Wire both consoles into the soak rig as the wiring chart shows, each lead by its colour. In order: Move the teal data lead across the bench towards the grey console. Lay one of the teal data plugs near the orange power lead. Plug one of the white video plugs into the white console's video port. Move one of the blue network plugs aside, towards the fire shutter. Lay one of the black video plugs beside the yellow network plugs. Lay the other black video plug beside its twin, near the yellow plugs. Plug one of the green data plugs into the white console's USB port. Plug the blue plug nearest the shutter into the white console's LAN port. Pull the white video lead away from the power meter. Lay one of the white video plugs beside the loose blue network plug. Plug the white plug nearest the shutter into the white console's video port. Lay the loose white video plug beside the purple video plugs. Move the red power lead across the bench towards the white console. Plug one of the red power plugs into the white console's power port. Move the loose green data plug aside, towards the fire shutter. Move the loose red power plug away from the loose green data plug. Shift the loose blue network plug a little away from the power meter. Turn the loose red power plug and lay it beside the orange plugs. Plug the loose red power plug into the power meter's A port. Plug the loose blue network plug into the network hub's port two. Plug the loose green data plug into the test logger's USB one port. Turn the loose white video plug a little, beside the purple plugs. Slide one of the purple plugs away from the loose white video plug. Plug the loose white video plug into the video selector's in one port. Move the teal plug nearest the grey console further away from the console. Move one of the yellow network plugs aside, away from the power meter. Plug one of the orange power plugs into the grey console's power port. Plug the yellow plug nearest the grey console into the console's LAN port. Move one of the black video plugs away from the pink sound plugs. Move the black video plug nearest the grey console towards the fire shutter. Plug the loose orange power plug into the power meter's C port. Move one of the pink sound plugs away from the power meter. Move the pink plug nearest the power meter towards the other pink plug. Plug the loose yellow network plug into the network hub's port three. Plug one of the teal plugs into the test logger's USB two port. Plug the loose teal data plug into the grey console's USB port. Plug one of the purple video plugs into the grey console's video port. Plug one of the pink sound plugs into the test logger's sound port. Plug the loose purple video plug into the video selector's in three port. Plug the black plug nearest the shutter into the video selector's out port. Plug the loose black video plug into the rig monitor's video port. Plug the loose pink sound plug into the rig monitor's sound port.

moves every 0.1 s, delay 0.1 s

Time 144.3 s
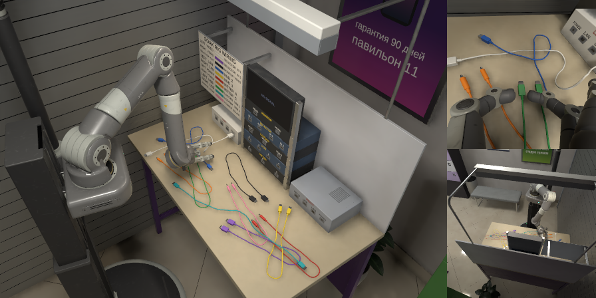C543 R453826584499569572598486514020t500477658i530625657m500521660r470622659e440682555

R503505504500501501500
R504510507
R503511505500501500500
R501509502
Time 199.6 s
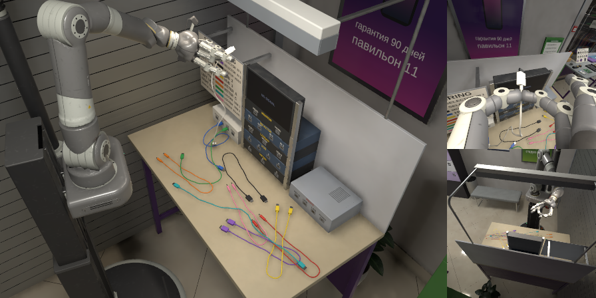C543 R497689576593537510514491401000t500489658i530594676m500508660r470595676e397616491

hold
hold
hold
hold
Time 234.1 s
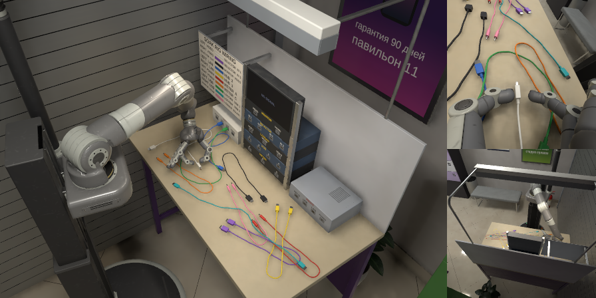C543 R467827573518570430408486462024t500475658i530625657m500523660r470625657e453710551

R488500492
R491500495500501500500
R495499497
R500495500
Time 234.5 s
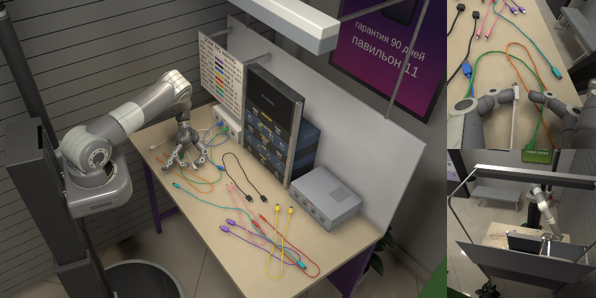C543 R462827570518570431408487462024t500475658i530625657m500523660r470625657e453707551

R504492502
R504497503
R503503504
R503502507
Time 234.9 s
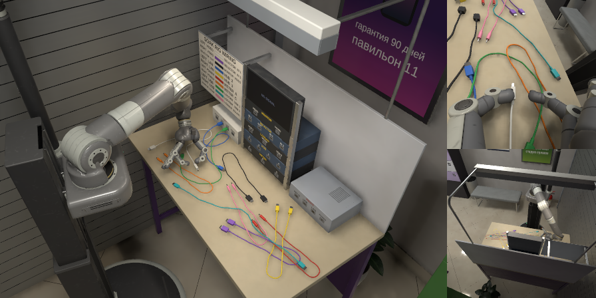C543 R463825571518570431408487463024t500475658i530625657m500523660r470625657e453706551

R503498509
R502498506
hold
hold
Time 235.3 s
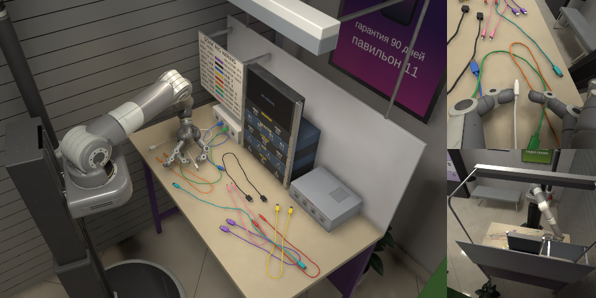C543 R464826574518569430408486463024t500475658i530625657m500523660r470625657e452708552

hold
R498500494500502500500
R496500489500504500500
R495499487500506500500
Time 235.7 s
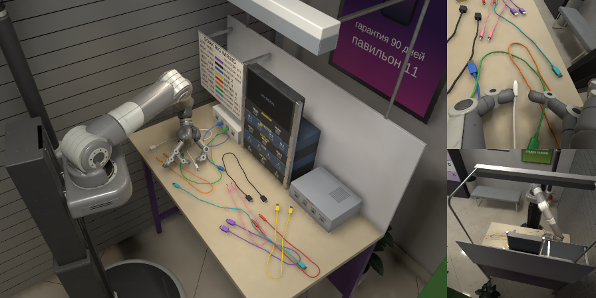C543 R463826572517569430407486465024t500475658i530625657m500523660r470625657e452707552

R495500487500506500500
R497503492
R499505498
R500504500
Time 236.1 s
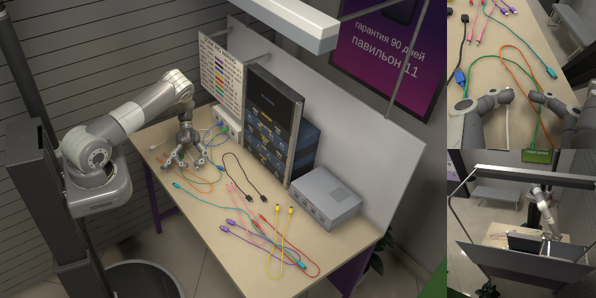C543 R461826568512569429405487470024t500475658i530625657m500523660r470625657e455705550

R500503500
R502502501
R504501502
R505501502t500498502e502505499
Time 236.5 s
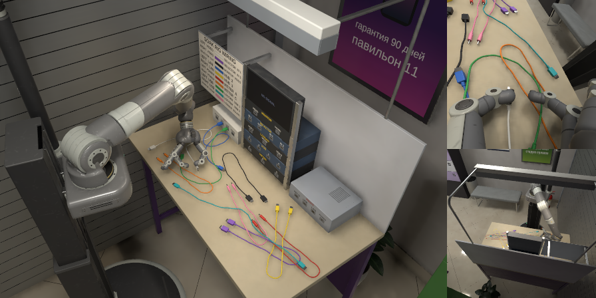C543 R462827568512570429405487471022t500477657i530625657m500523660r470625657e454706550

R506501502e503507499
R507502503
R506502503t500497502
R505503502
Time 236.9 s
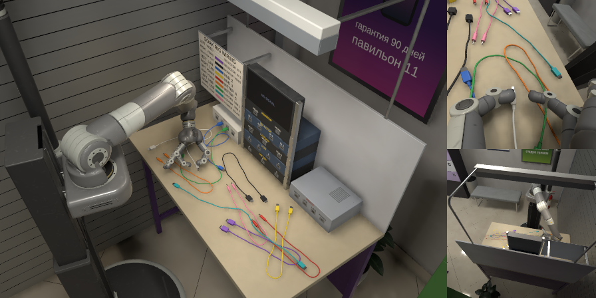C543 R465827570512569429405487471023t500477657i530625657m500523660r470625657e455708550

R504505501
R502507501
R500508500t500496503
R498508499
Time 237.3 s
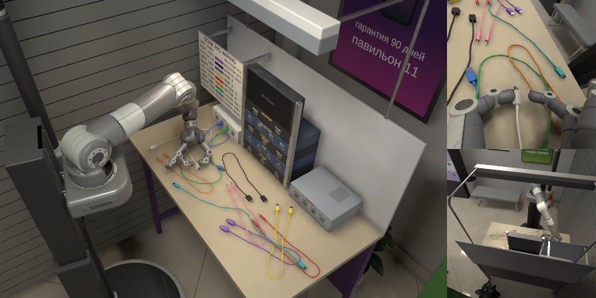C543 R467827570513570429405487470023t500476656i530625657m500523660r470625657e455709550

Rt500497504
R498498498t500500501
R499491500t500502499
R502492505
